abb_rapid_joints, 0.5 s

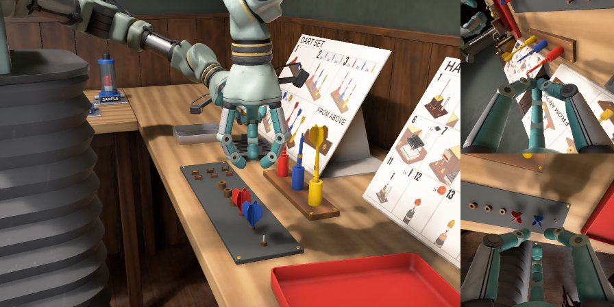R joints 109 42 -123 120 -110 76 -9, 428 -205 915, 3 1 -100, -48 -88 -2, 26, tips 0 -21 146, 18 11 147, -18 10 147. L joints 75 39 -101 81 -26 36 75, 581 51 907, 19 -91 -38, -7 37 -93, 0, tips 0 7 147, 7 -4 147, -7 -4 147. Torso joints 363. Base. Camera 82 -823 1164, 42 85 -32, 89 -45 -1
T_ROB_R: MoveAbsJ [109.2,42.0,-123.2,120.4,-110.4,76.5,-8.7], vmax, fine, tool0;
T_ROB_R: g_MoveTo 26.4;
T_ROB_R: Set_thumb [0.0,-21.1,146.2];
T_ROB_R: Set_index [18.3,10.9,146.6];
T_ROB_R: Set_middle [-18.5,10.3,146.8];
T_ROB_L: MoveAbsJ [75.1,39.3,-100.6,81.3,-25.9,36.1,75.1], vmax, fine, tool0;
T_ROB_L: g_MoveTo 0.0;
T_ROB_L: Set_thumb [0.0,7.2,146.7];
T_ROB_L: Set_index [6.5,-4.1,146.9];
T_ROB_L: Set_middle [-6.5,-4.2,146.8];
Set_torso [362.8];
Set_base [0.0,0.0,0.0];

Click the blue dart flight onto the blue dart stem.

T_ROB_R: MoveAbsJ [102.7,41.4,-123.5,119.5,-115.4,74.9,5.2], vmax, fine, tool0;
T_ROB_R: g_MoveTo 26.1;
T_ROB_R: Set_thumb [0.0,-21.5,146.1];
T_ROB_R: Set_index [18.7,11.5,146.7];
T_ROB_R: Set_middle [-17.6,10.0,146.1];
T_ROB_L: MoveAbsJ [75.1,39.4,-100.6,81.5,-25.9,36.0,75.1], vmax, fine, tool0;
T_ROB_L: Set_thumb [0.0,3.9,144.4];
T_ROB_L: Set_index [1.1,-1.6,144.2];
T_ROB_L: Set_middle [-2.1,-1.9,144.0];
Set_base [0.0,-0.1,0.0];
